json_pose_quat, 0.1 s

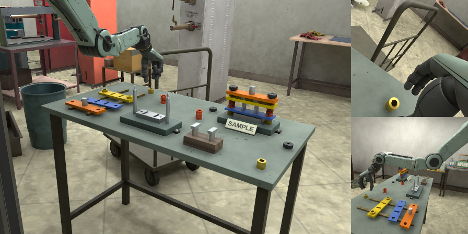R 503 607 87, 0 0 -100, 74 67 0, 54, tips 20 20 149, 31 92 150, 9 93 150, -13 48 79. Base. Camera 218 -998 507, 24 90 -36, 97 -24 4
{"arm": {"position": [0.503, 0.607, 0.087], "rotation": [0.000, 0.403, 0.915, -0.002], "gripper": 0.054, "thumb": [0.020, 0.020, 0.149], "index": [0.031, 0.092, 0.150], "middle": [0.009, 0.093, 0.150], "ring": [-0.013, 0.048, 0.079]}, "base": [0.000, 0.000, 0.000]}

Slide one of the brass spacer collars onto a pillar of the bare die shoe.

{"arm": {"position": [0.504, 0.612, 0.080], "rotation": [0.000, 0.403, 0.915, 0.003], "thumb": [0.019, 0.019, 0.148], "ring": [-0.013, 0.048, 0.080]}}
